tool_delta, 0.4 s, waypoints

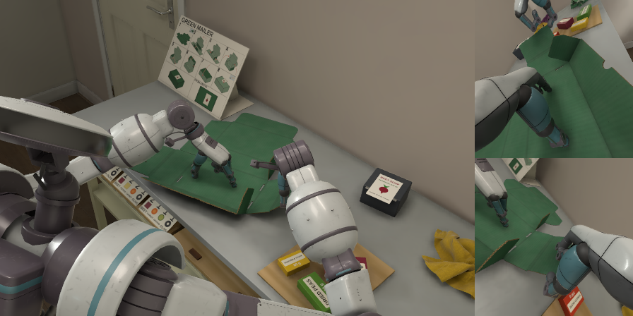R 172 953 996, 2 100 -4, 30 3 95, 8, tips 26 23 137, 30 52 80, 8 50 80. L -52 1041 1162, 1 100 1, -95 1 30, 81, tips 22 12 151, 21 -124 154, 9 -54 93. Base. Camera 1059, 1 63 77, 100 -2 0

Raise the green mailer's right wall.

R509508490500492499494t498506497i500500500 L500503527499501500484t503494501i504514503m500500500 B500500500
